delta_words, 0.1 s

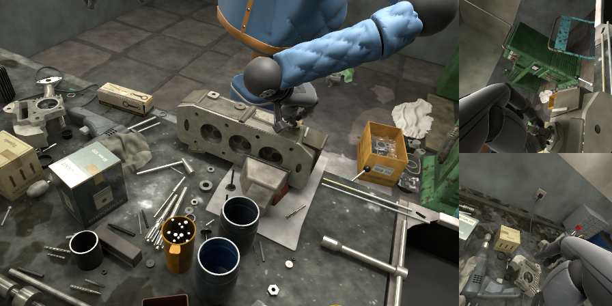R -236 281 801, 0 100 0, -87 0 -49, 96, tips 17 -13 122, 29 106 124, 6 107 125, -18 107 121. L 196 461 652, 2 89 46, -91 20 -35, 0, tips 17 -36 123, 25 -60 125, 6 -45 64, -14 -42 57. Camera 647, 6 68 73, 100 -9 0

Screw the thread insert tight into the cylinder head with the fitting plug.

R right 0 L right 1 away 1 cw 20 close 1t505466483i497537478m500501501r500500500
